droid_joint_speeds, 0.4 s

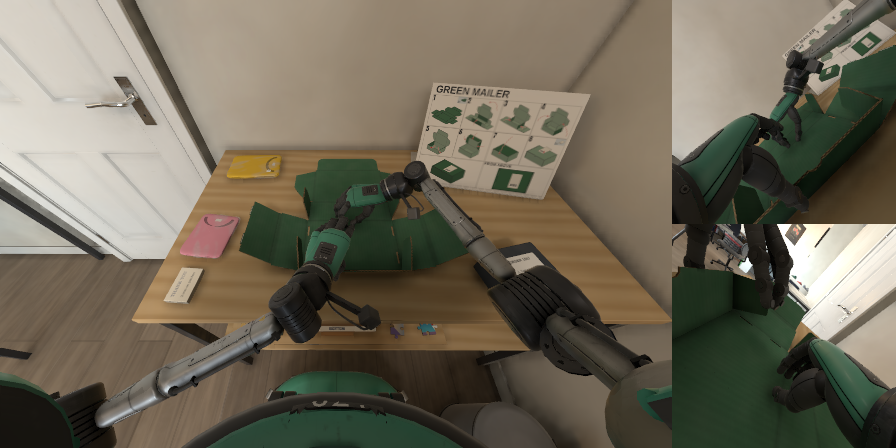R joints 46 17 -35 63 87 -74 -78, 538 -28 23, 2 33 -94, -2 94 33, 19, tips 15 30 124, 21 65 126, 4 65 125, -12 65 122, -28 67 109. L joints 12 31 -57 131 -29 -63 54, 398 -10 81, 48 -14 -86, -82 26 -50, 96, tips 15 15 122, 21 -106 124, 4 -106 125, -13 -106 122, -27 -100 105. Torso joints 269. Base. Head 1 45. Camera 120 1 518, 63 1 -77, 1 -100 0

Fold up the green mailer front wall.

[0.00, 0.00, 0.00, 0.00, 0.00, 0.00, 0.00, 0.61, 0.000, -0.003, -0.001, 0.000, 0.000, 0.000, 0.000, 0.000, 0.000, 0.000, 0.000, 0.000, 0.000, 0.000, 0.000, 0.25, -0.19, 0.10, -0.11, 0.63, -0.38, -0.34, 0.00, 0.000, -0.004, 0.001, 0.000, 0.000, 0.000, 0.000, 0.000, 0.000, 0.000, 0.000, 0.000, 0.000, 0.000, 0.000, 0.000, 0.000, 0.000, 0.000, 0.00, 0.00]
